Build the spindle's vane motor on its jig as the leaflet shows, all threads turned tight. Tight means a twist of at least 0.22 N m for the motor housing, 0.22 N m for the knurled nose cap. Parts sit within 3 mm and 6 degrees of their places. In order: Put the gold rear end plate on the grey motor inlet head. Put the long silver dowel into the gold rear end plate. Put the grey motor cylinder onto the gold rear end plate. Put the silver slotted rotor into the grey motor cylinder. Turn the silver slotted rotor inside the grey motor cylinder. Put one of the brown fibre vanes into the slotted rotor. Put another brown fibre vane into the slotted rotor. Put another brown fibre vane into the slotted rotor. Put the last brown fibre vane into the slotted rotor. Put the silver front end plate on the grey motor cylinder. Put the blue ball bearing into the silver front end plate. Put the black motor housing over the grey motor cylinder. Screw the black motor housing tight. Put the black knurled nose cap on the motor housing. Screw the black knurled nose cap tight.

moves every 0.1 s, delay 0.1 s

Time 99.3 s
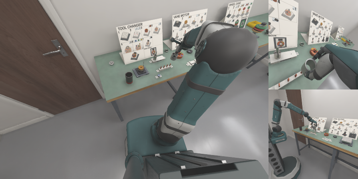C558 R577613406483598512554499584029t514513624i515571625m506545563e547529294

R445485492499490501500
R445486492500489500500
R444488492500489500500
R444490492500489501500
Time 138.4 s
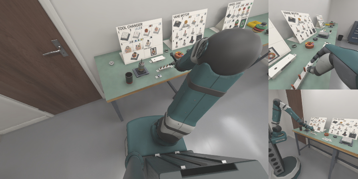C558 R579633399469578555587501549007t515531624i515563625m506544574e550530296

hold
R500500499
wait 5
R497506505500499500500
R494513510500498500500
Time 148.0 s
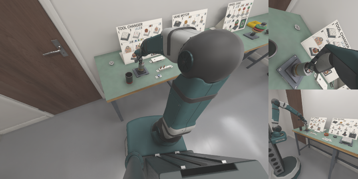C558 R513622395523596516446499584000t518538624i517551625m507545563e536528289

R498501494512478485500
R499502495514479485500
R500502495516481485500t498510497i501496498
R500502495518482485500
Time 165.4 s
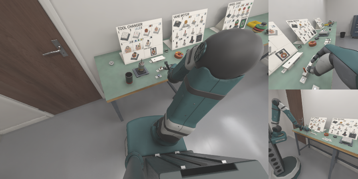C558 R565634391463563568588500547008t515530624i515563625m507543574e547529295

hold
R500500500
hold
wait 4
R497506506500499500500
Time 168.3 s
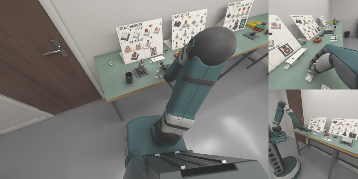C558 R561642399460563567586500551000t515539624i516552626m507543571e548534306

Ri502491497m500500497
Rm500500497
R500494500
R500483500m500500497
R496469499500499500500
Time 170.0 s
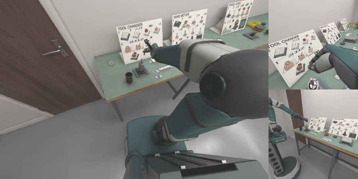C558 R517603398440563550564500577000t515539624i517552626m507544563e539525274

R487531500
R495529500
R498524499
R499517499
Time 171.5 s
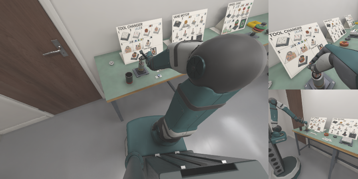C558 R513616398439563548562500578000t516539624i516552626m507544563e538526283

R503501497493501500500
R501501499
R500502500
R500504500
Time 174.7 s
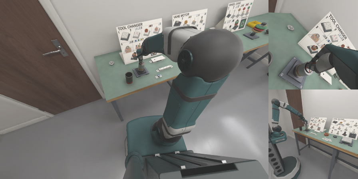C558 R513622395514599506461500592000t516539624i517552626m507544563e536528290

R499501498504488492500
hold
R500500500501498499500
hold
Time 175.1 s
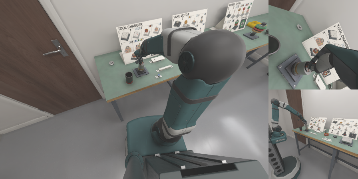C558 R513622394522597513448500586000t516539624i517552626m507544563e536528289

hold
hold
R500501499502496497500
R500501498504492494500
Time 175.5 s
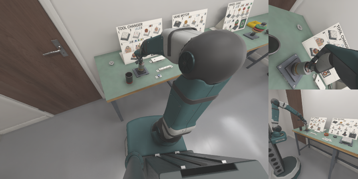C558 R513622394523596514448500585000t516539624i517552626m507544563e536528289

R500501498505490493500
R500501499505491494500
R500501499503494496500
hold
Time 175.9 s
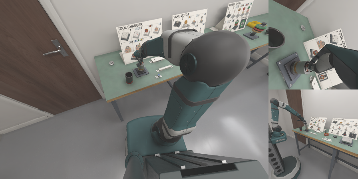C558 R513622394529593524437500578000t516539624i517552626m507544563e536527287

R501500501498503502500
R501500502496508505500t501508497
R501500502495510507500
R501500502495510507500
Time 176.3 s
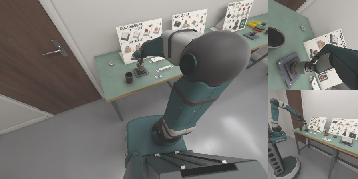C558 R513622394527594521440500580000t515539624i517552626m507544563e536527288

R501500502496509506500
R501500501496509506500
R501500501498506504500
hold
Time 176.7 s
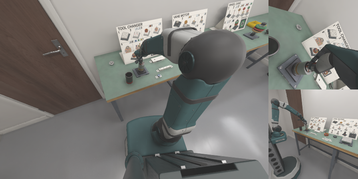C558 R513622394520597511452500588000t515539624i517552626m507544563e536528289

R500500500502495497500
R500500499503491494500
R500500499503493495500
hold
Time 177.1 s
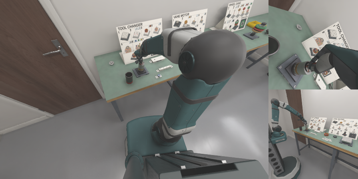C558 R513622394523596514447500585000t515539624i517552626m507544563e536528289

hold
Ri501492497
Rt501504499i500496499
Rt500499500i500501500
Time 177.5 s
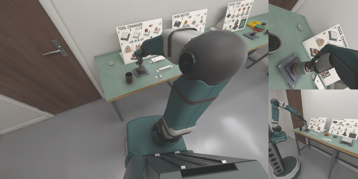C558 R513622394524596515446500584000t516539624i517552626m507544563e536528289

Rt500497500i500502500
Rt500496500i500506501
Rt500494500i499512500m500499503
Rt500494500i498515499m500500506
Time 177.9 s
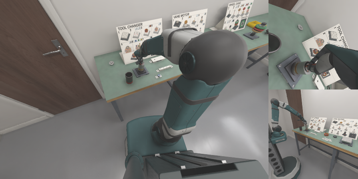C558 R513622394524596515446500584000t516535624i518553626m507544563e536528289

Rt499498500i498507498m500500506
Rt500501500i499501499m500500504
Ri500498500m499501503
Rt500499500i500500501m499500502
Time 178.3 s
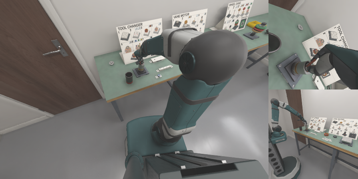C558 R513622394524596515446500584006t515532624i516562625m507544570e536528289

R500494500t500485500i499515500m500500502
R500486500t500482500i499518500m500500502
R500479500m500500502
R500477500t500493500
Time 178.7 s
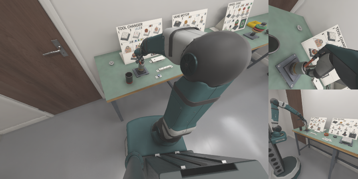C558 R513617394524596515446500584030t515516624i515579625m506544573e536527286

R500483500m500499501
R500492500
R500498500m500500501
hold
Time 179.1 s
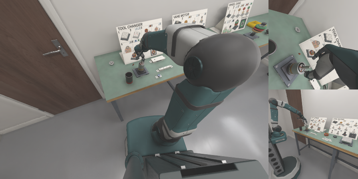C558 R513613394524596515446500584033t515513624i515580625m506543574e537527284

hold
hold
hold
hold
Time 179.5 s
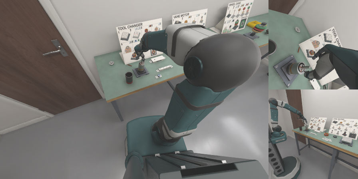C558 R513613394524596515446500584034t515513624i515580625m506544574e537527284

R496487506496508506500t500510500i500490500
R491477512493516512500t500512500i500488500
R489481515493521516500t500512500i500488500
R490493515494524517500t500510500i500490500
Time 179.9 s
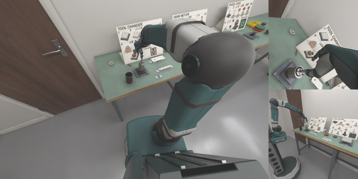C558 R510607397514599507459500591020t515522625i515571625m506544574e536527286

R491501514495525518500t500503500i500495500
R491505512496525519500t500504500i500496500
R491507511499524519500t500502499i500497499
R492510511500524519500t500506498i501493498m500500498
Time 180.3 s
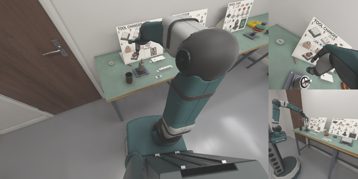C558 R505608403485599500498500600009t515530624i515563625m506544574e535529292

R491513511502523520500t500501500i500498500m500499500
R490517511504522521500t500504499i500496499m500500499
R489523511506521522500t501506498i501494498m500500497
R488530512507519523500t500499500i500501500m500500501
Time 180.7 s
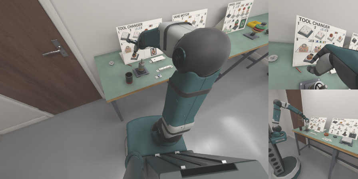C558 R500613407461592511526500596003t515533623i516558624m506544573e534529295

R487541513508516522500t500501500i500499500m500500501
R488549512509513520500t500503499i500497499m500500497
R491553509507508514500t500505499m500500497
R494550505505504508500t499496502i499506502m500500502
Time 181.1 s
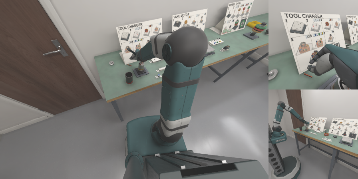C558 R494633414440573532547501588000t516537622i517554623m506544571e530535309

R496538503
R497524502501500501500m500500502
R498501500501500501500t500499500i500501500m500500501
hold
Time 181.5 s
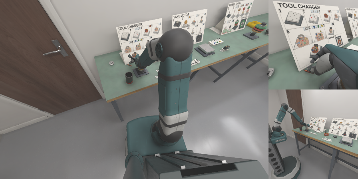C558 R494640415439571534548500588005t515532624i516561625m506543574e529538314

hold
hold
hold
hold
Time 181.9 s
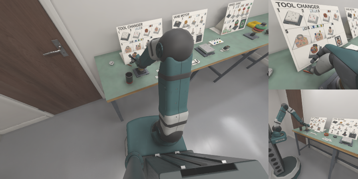C558 R496639415439572534549500587004t515532624i516560625m506543574e530538314

hold
hold
hold
hold
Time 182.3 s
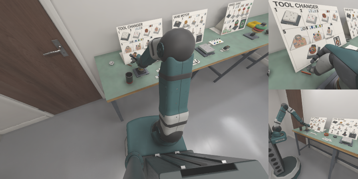C558 R498639415440573534550501587004t515532624i516561625m506543574e530538314

hold
Rt500499500i499502500
R482499497
R481496496i500501500
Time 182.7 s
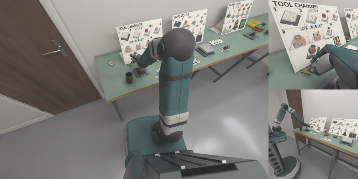C558 R498639415440573533550501587005t515532624i515561625m506543575e530538314

R480492495502497502500
R485490495
R489487496
R491484496500499501500
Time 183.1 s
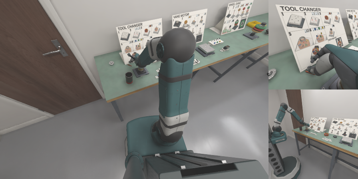C558 R493636414438572533547500588006t515531624i516562625m506544575e529537312

R492481495500498500500
R492481494500498500500
R491478494500498500500
R490476493500498500500
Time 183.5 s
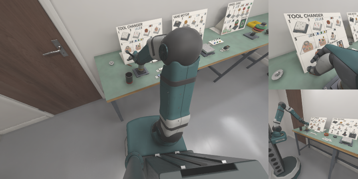C558 R489627411437571531545500589006t515531624i516562625m506543575e530534305

R490473491500498500500
R490474491500498500500
R493483494
R497494498500499500500
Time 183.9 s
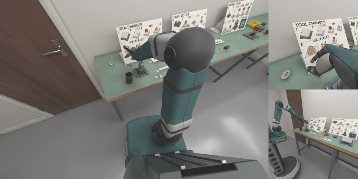C558 R485618408436571530543500590006t515531624i516562625m506543575e531531299

R499500500
hold
hold
hold
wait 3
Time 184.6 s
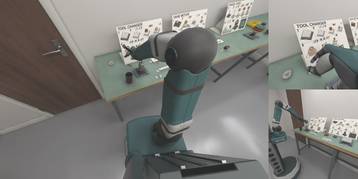C558 R485617408436571529542500591006t515531624i516562625m506543575e531531298

R502512506497497493500t501502500i500499500
R505524512495493486500t501506499i501495499m500500497
R506529515494490483500t500502500i500499500m500500499
R506528514494489483500t500504499i500496499m500500499
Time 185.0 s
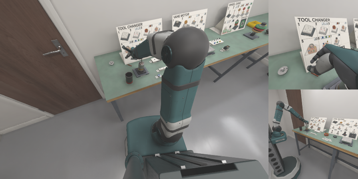C558 R487624411444580522536500593001t515535624i516559625m506544573e530532302

R506527513495488484500t499497501i499502501m500500502
R505527512497488485500t500497501
R504525509498491489500m500500501
R503522505499494494500t500499500
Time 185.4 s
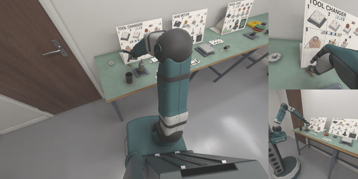C558 R489637416462592507519500598004t515533624i515561626m506543574e527539314

R502520502500497497500
R501518500
R500511500
R500504500
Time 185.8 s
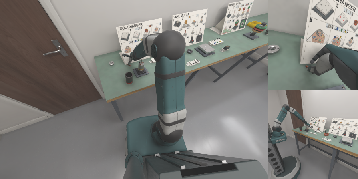C558 R490644416465593506516500599004t515533624i515561626m506543574e526542318

hold
hold
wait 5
R501504500
R501509499
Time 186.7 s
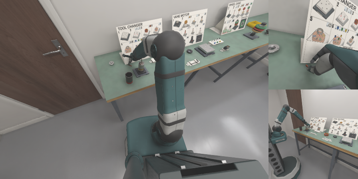C558 R490645416465593506516499599004t515533624i515561626m506543574e526542318

R501511499
R501509499
R501507499
R500505500
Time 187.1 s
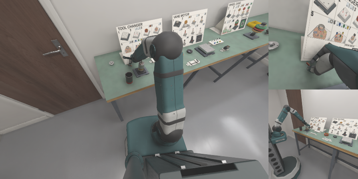C558 R490649416465593506516499599004t515533624i515561626m506543574e526543320

R500503500
Rt500505500i501495500
hold
Rt500505500i501494500
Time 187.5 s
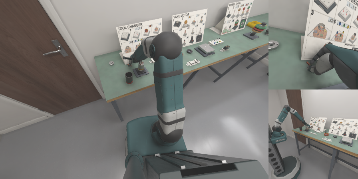C558 R490649416465593506516499599002t515534625i516558626m506543574e525543320

Rt500505500i501494500
Rt499505500i500495500
Rt499506499i500496499
Rt499503499i500496499
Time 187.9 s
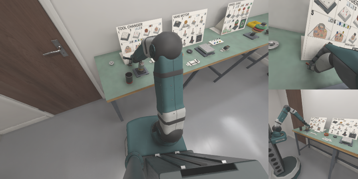C558 R490649416465593506516499599000t516538625i516553626m506543574e525543320

Rt500507497i501493497m500500498
Rt500510496i502489496m500500497
Rm500500497
Rm500500497
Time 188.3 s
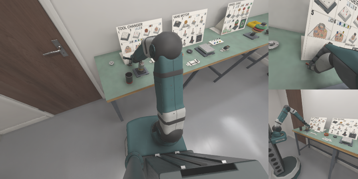C558 R490649416465593506516499599000t516538624i517552625m506544572e525543320

Rm500500497
Rm500500497
hold
Rm500500497
hold
R500500500t500508498i501492498m500500497
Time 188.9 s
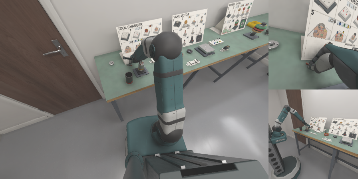C558 R490649416465593506516499599000t516538624i517552625m507544567e525543320

R499498499t500507498i501493498m500500497
R494498495500499500500t500506498i501494498m500501498
R489499491500498500500t500504499i501496499m500501501
R485500489500497500500m500500503
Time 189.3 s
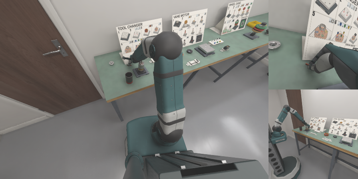C558 R488649414464593506515500599000t515537625i517550625m507544564e525543319

R482499488500496500500
R476499488500495500500t501506498m500500502
R472500488500494500500
R469501489500494500500
